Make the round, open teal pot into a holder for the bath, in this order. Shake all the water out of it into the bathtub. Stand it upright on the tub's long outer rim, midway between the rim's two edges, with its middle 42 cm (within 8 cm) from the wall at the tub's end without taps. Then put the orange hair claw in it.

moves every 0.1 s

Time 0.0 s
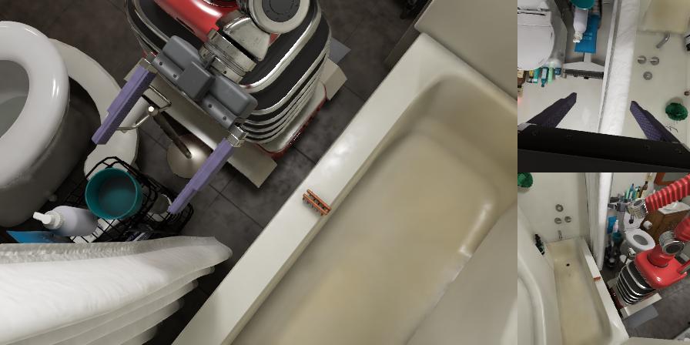C582 R460657271438529428575495434128

R500499500500500500460
R498503503501503497460
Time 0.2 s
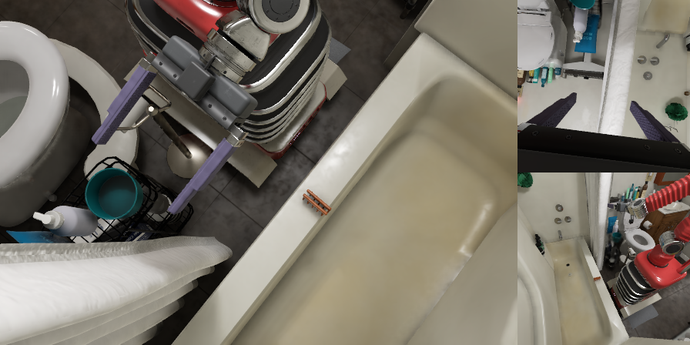C582 R460657271437530428574494433128

R496510508502507491460
R493517514503512485500
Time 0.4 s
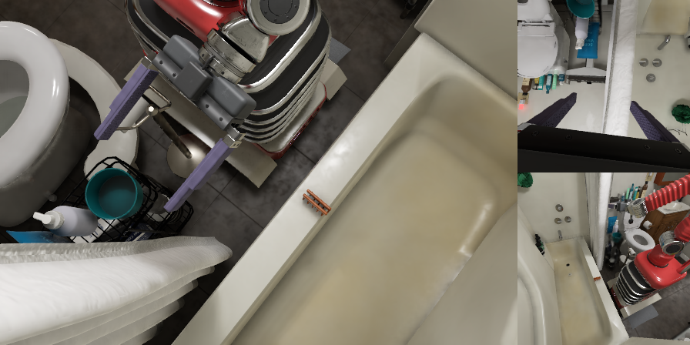C582 R459660273436536432569490429124

R491524518505517481500
R490527519506520478460
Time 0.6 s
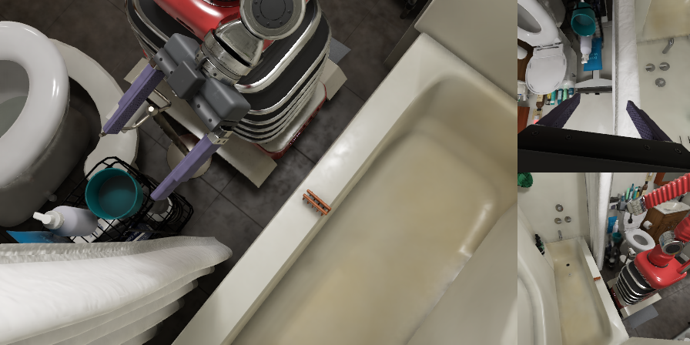C582 R457666277434548443557483420106

R490529518506522476460
R490529517505523476460
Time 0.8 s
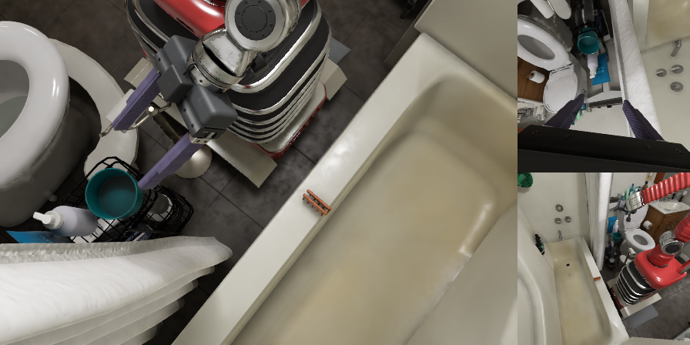C582 R455672281435562455540477411088

R491528516504523476460
R492528515503523476460
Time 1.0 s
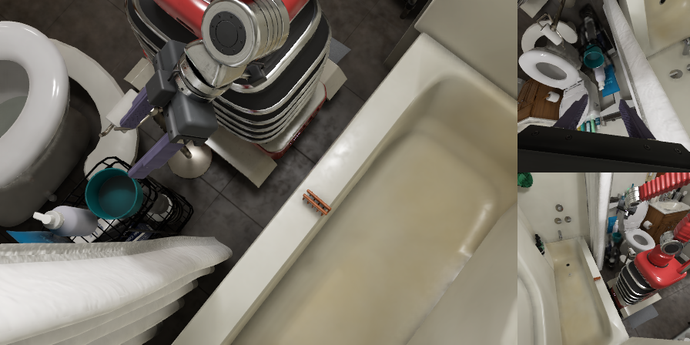C582 R453678284441574467520474405070

R492527513503523476460
R492527510501524476460
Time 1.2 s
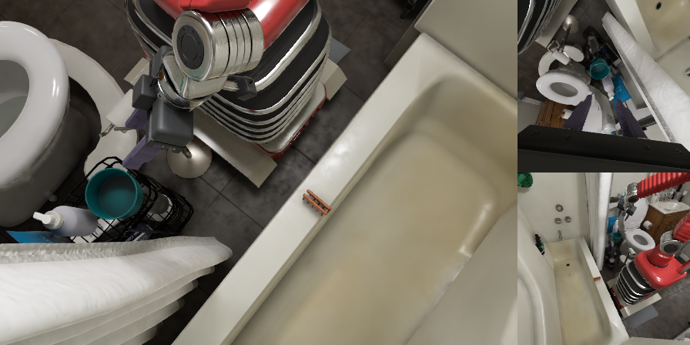C582 R452684286450584478499474403052

R493526508499524476464
R493526507498524477500
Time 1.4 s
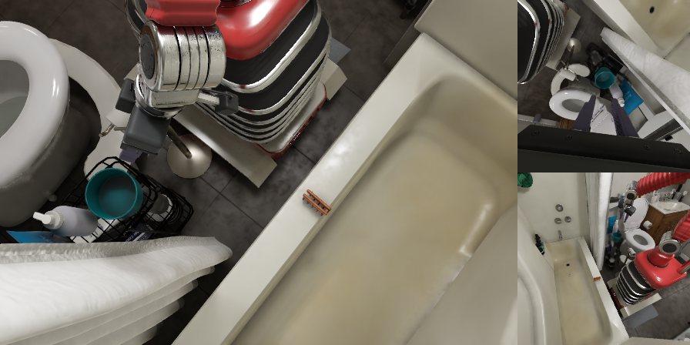C582 R450690288462591485477475406034

R492527505496523477500
R492527503494524478500
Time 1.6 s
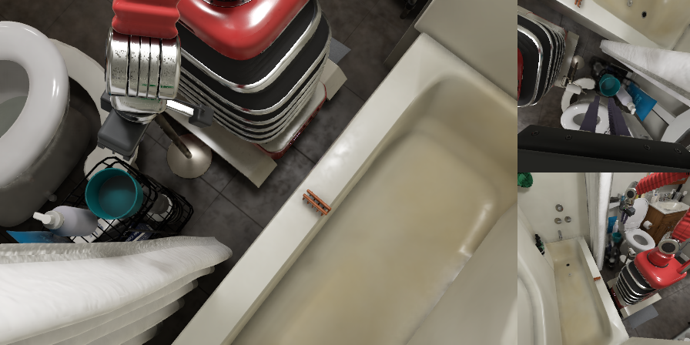C582 R448696289476596487457477413021

R492527501492525479500
R492528498491525481500
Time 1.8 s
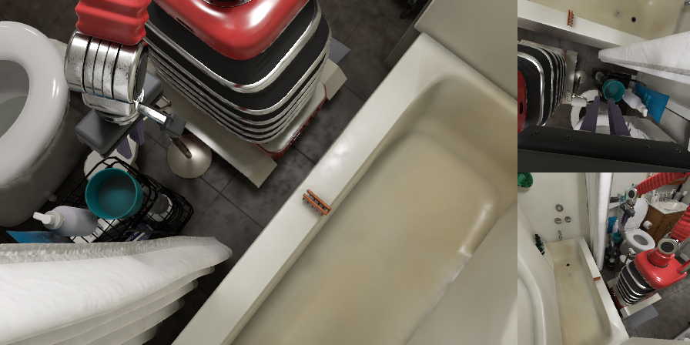C582 R447702289488598484438480424021

R490528496490525482500
R489531495489526484500
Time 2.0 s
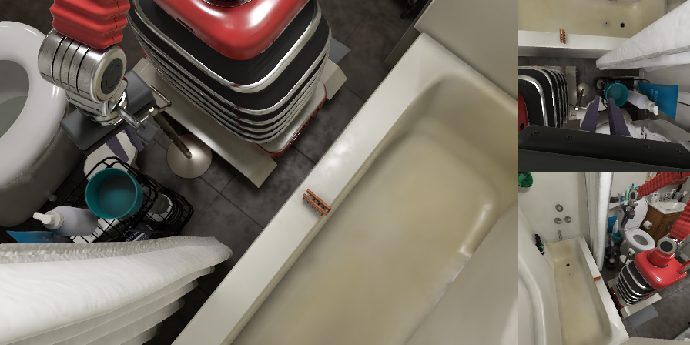C582 R444708287497598479423484438021

R487533493489528485500
R486537490490528488500
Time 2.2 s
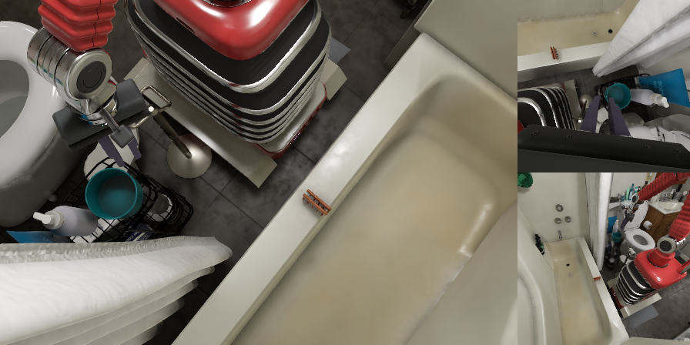C582 R442716286502596471410489457021

R485541488491527491500
R487542488494523495500
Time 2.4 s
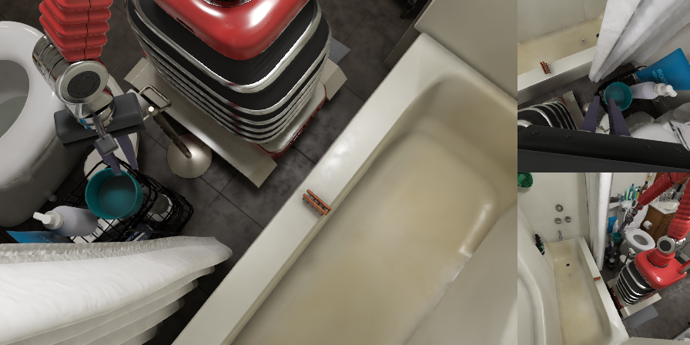C582 R438725283502594466403493476021

R489539490497517497500
R493532492499510499500
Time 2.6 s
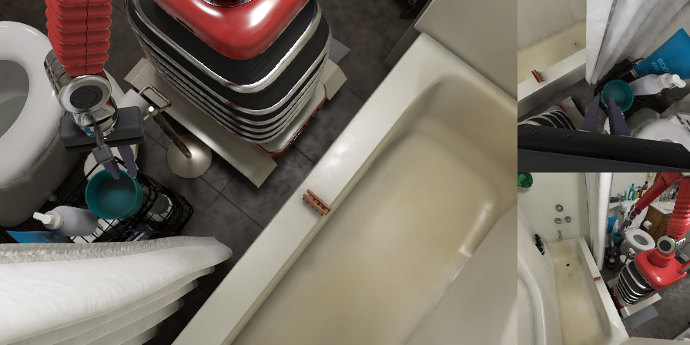C582 R436733281500593464401494487021

R496525494501505501500
R499515495
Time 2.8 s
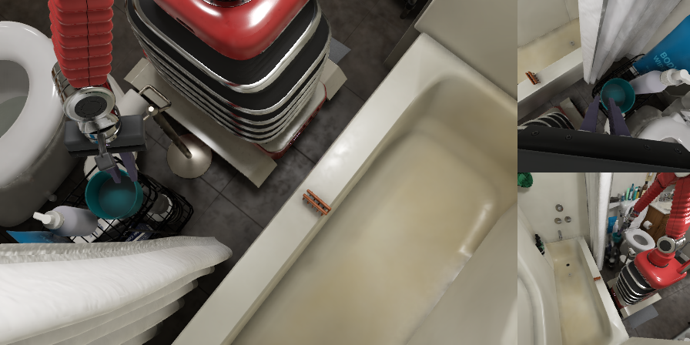C582 R435738280498594466401494489021

R500505498500501501500
hold
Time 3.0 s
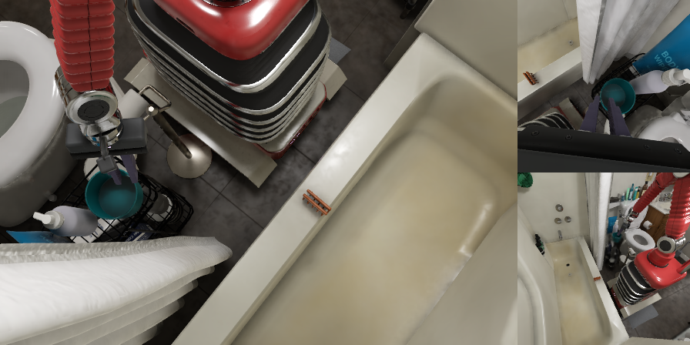C582 R435739280497594465401493490021

hold
hold
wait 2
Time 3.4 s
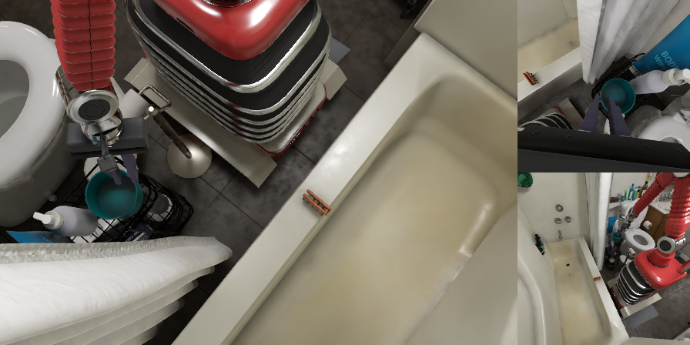C582 R435739280497594465401493490021

R501498499
hold
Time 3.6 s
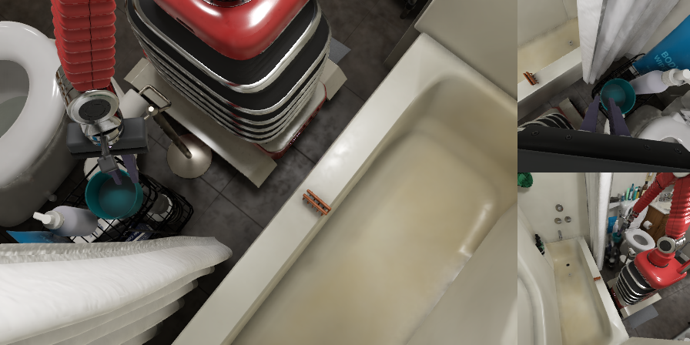C582 R436738280497594465401493490021

hold
R500500500
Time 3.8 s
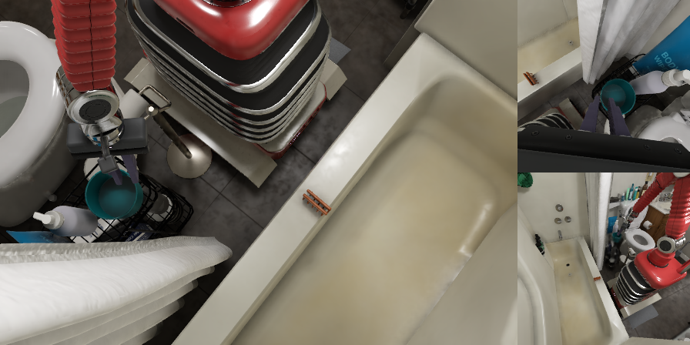C582 R436738279497594465401493490021

R501505498500499500500
R502512496
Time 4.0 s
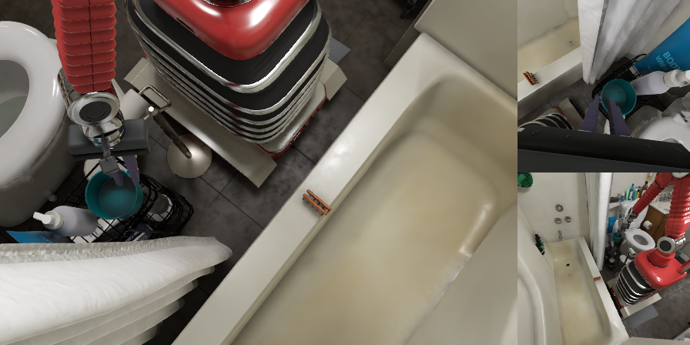C582 R436740279497594465401493489021

R502518494500499500500
R501521492
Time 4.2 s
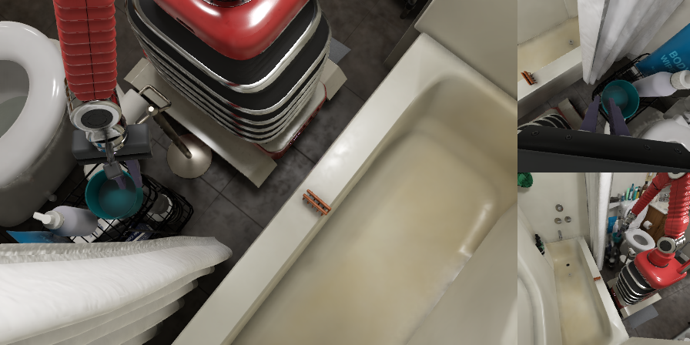C582 R436745277498594465401493488021

R501522492
R500521493
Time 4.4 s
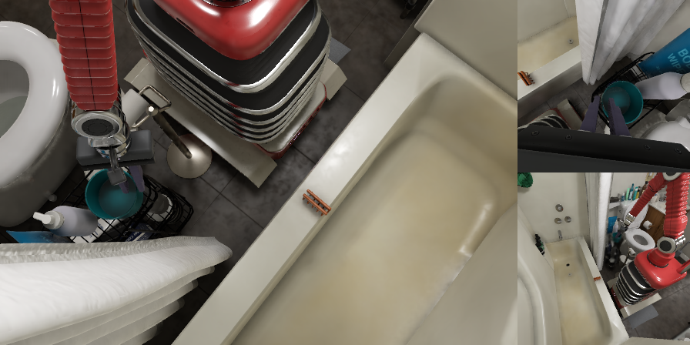C582 R436750276498594466401493488021

R500517493
R499514493
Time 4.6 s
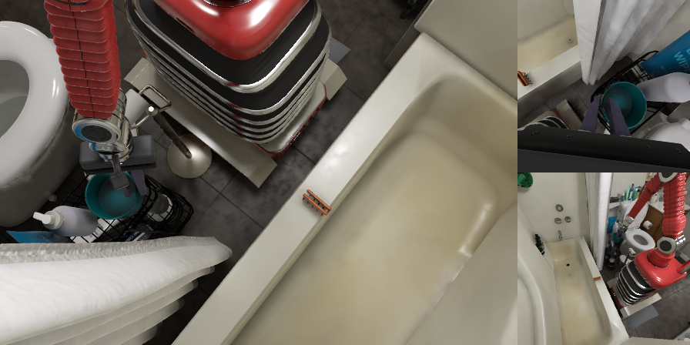C582 R436753274497594465401493488021

R500511495
R500508497
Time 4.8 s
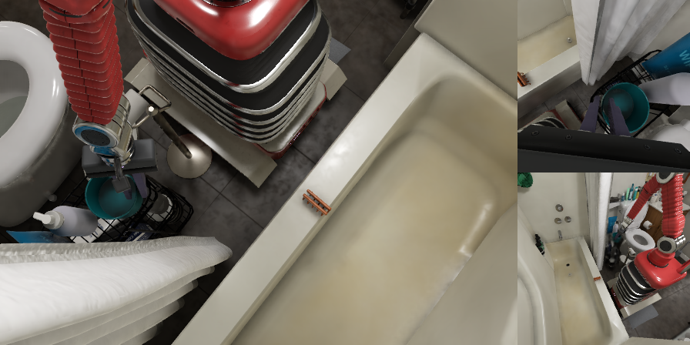C582 R436756274497594466401493488021

R500504498
hold
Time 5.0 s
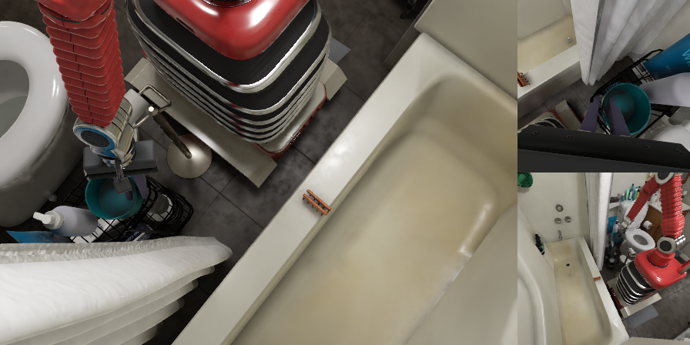C582 R436757273497594465401493488021

hold
R499498499500499500480
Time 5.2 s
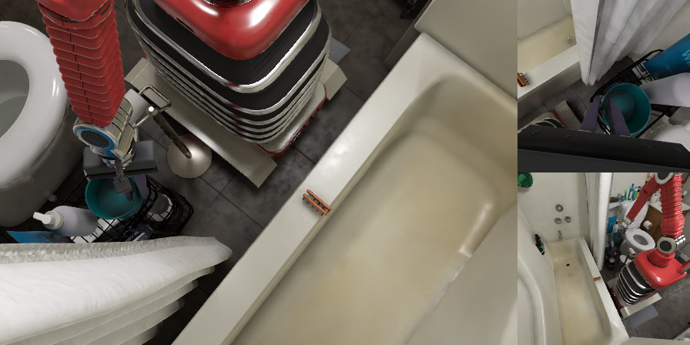C582 R436757273497594465401493488021

hold
R500498500500500500500
